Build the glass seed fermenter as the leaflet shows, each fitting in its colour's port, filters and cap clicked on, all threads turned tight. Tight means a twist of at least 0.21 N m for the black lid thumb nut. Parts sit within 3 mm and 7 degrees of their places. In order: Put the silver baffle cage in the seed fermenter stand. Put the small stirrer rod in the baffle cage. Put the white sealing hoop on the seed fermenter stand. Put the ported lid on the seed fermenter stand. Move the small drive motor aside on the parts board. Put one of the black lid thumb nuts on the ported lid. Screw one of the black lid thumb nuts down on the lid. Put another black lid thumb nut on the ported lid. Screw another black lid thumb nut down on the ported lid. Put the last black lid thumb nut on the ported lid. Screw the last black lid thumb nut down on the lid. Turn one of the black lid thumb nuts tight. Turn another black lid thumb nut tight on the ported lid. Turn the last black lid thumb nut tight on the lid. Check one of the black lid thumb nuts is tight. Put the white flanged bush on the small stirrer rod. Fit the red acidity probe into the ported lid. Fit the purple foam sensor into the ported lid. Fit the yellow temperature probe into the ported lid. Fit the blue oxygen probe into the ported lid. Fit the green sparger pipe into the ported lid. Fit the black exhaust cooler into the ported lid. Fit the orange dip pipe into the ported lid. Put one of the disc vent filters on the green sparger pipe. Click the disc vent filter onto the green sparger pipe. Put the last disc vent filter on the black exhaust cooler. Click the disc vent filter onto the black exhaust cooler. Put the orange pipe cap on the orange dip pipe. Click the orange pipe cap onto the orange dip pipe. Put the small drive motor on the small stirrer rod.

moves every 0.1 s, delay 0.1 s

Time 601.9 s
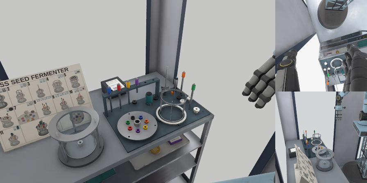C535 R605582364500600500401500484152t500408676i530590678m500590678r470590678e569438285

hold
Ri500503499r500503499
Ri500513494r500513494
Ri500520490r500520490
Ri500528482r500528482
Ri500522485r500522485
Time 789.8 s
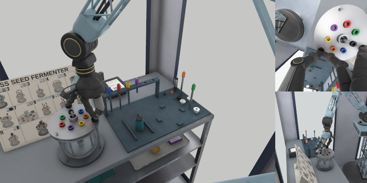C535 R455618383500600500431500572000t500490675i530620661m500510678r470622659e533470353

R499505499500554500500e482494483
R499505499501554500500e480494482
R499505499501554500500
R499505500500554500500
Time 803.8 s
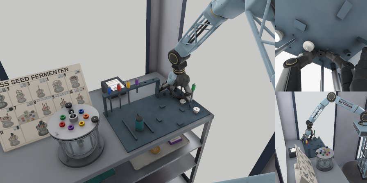C535 R556662469513598512418504557029t500473676i530625657m500525678r470625657e576510388

Rt500505500m500494500
Rt500502499i500499501m500496499
Rt500504498i500496503m500491497r500496503
Rt500506497i500493506m500487495r500493506
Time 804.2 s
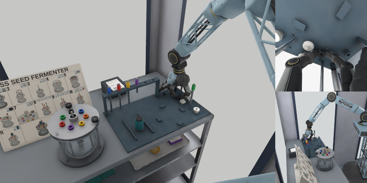C535 R556662469513598512418504557024t500476676i530624657m500524679r470625657e576510388

R501501498i500493506r500493506
R501492498t500506498i500492506r500492506
R501481500i500492506r500492506
R502470503t500504499i500492506m500492498r500492506
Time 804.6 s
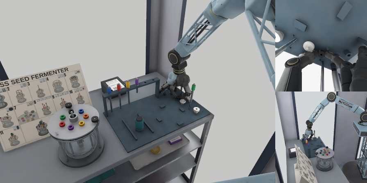C535 R557662469513598512418504557022t500477675i530617663m500522678r470617663e576509388

R503465504t500502500i500492505m500495499r500492505
R506461501r500494504
R508458497i500498501r500497501
R511454492t500503499i500499501r500498501
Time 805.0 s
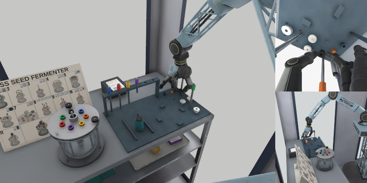C535 R558649470514598512418504557023t500476676i530607670m500523678r470607670e578501383

R511452489t500504499r500499500e514468477
R512451488i500498501m500493498r500498501
R512451487t500505498m500492497r500496502
R507451488t500506498i500497501m500491497r500494504
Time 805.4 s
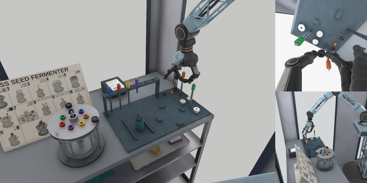C535 R563627465514598512418504557023t500476676i530606671m500523678r470605671e584484371

R497453487499499500500t500507498i500495503m500490497r500493504
R479468482499496500500t500507498i500493504m500489497r500493503
R462485473499493500500i500493503
R452496468500491500500i500496502m500488496r500497501e484484487
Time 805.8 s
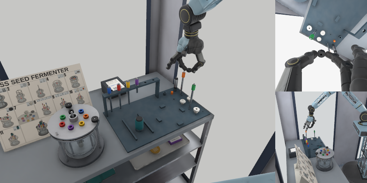C535 R559611458513598512416504554022t500477676i530600674m500522678r470597675e581474362

R450496468500491500500t500505499i500497501m500492498
R452496467500491500500t500504499m500493498
R451497468499491500500t500503499i500502499m500494498r500504498
R451497467499491500500i500506497m500495498r500507497
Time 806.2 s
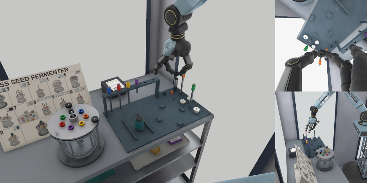C535 R542610447512598514410504544023t500477676i530596676m500523678r470596676e576469358

R452497468499491501500i500508496m500494498r500508496
R453496468500491501500i500507496m500495498r500507497
R452496468500491500500e483493491
R451496467499491500500
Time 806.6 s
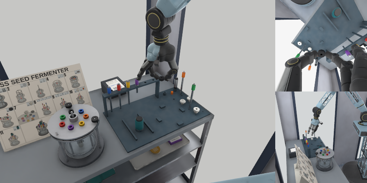C535 R522609434509598516405504532023t500476676i530603672m500523678r470603672e567465353

R452496468499491500500i500502499r500502499
R452497468500491501500
R452497467500491501500
R452497467499490500500
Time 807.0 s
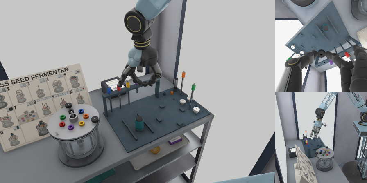C535 R502607420508598517402504520023t500476676i530606670m500523678r470606671e559462350

R452496468499490500500
R452496468500491500500
R452496468500491501500e481500497
R452496467500491501500e481502499
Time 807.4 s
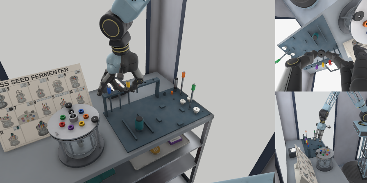C535 R480606405505598518400505505023t500476676i530607670m500523678r470607670e548461346

R453497468499491500500
R452497468499491500500
R451497468500491500500
R452497468500491501500
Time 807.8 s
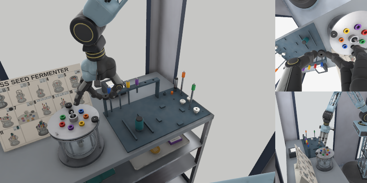C535 R461604392503598517400505492023t500477676i530607670m500523678r470607670e539462345

R452496467500491501500
R452496468500491501500
R451496468500490501500e475510501
R452498468500490500500e474511502
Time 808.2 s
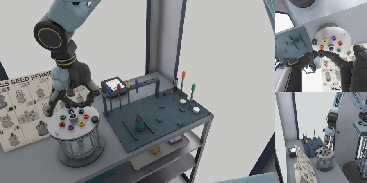C535 R444603380501598518402504481023t500477676i530607670m500523678r470607670e531464344

R455501470500491500500e473512502
R466512477500494501500
R479523485500496501500
R492525494
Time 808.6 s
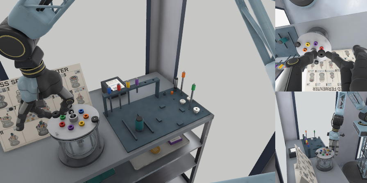C535 R426604368499598518405504469023t500477676i530607670m500523678r470607670e520469345

R498520498t500504498i500499501m500493498r500499500
R501513500t500505498i500496502m500491497r500497501
R501508500t500503499m500494499
R501504500i500499500r500499500
